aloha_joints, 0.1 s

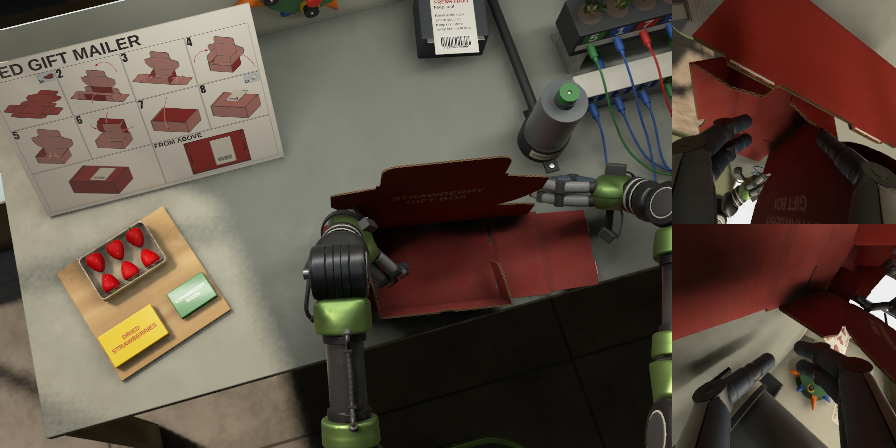R joints 23 7 81 31 -61 -114, 600 -250 847, 47 80 -38, -37 57 73, 21, tips 0 -19 144, 12 19 146, -12 20 146. L joints -11 6 102 6 -68 -144, 552 48 898, -1 -47 -88, 97 22 -13, 70, tips 0 44 146, 12 -43 147, -12 -43 147. Torso joints 658. Base. Camera 231 211 2168, 29 -8 -95, -27 -96 0
[-0.199, 0.109, 1.782, 0.100, -1.187, -2.517, 0.55, 0.000, 0.044, 0.146, 0.012, -0.043, 0.147, -0.012, -0.043, 0.147, 0.402, 0.123, 1.415, 0.548, -1.071, -1.997, 0.17, 0.000, -0.019, 0.144, 0.012, 0.019, 0.146, -0.012, 0.020, 0.146, 0.658, 0.000, 0.000, 0.000]

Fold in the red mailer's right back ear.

[-0.195, 0.127, 1.729, 0.113, -1.205, -2.518, 0.63, 0.000, 0.053, 0.146, 0.012, -0.043, 0.147, -0.012, -0.043, 0.147, 0.370, 0.155, 1.333, 0.687, -0.992, -2.254, 0.20, 0.000, -0.022, 0.146, 0.012, 0.021, 0.146, -0.012, 0.021, 0.146, 0.657, 0.000, 0.000, 0.000]
